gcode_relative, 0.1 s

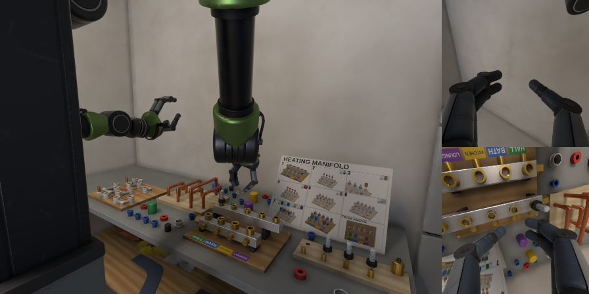R 553 31 185, 3 27 -96, 8 96 27, 31, tips 0 -24 145, 12 24 146, -12 24 147. L 395 222 479, 88 0 47, 47 0 -88, 44, tips 0 31 145, 12 -30 147, -12 -30 147. Base. Camera -195 -395 481, 81 56 -17, 57 -82 0

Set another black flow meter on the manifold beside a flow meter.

T1 G91 G1 X1.9 Y-21.9 Z-3.4 A-0.6 B-0.2 C3.4 S33.0
T2 G91 G1 X0.0 Y0.0 Z0.0 A0.0 B0.0 C0.0 S44.5
